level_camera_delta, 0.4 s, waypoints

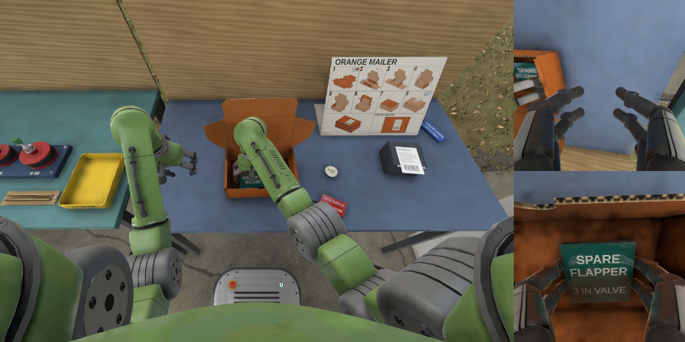R -17 721 393, 0 100 0, -100 0 -4, 95, tips 18 -56 147, 18 55 147, -18 55 147, -18 -56 147. L -240 596 352, 8 98 18, -100 9 -4, 45, tips 19 31 146, 18 -30 147, -18 -31 147, -18 30 147. Base. Head 0 60. Camera 1520, 0 87 50, 100 0 0

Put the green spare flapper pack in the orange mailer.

R500456500500500500509t500494500i500505500m500505500r500495500 L500500500i500500500m500501500r500500500 B500500500 E501500
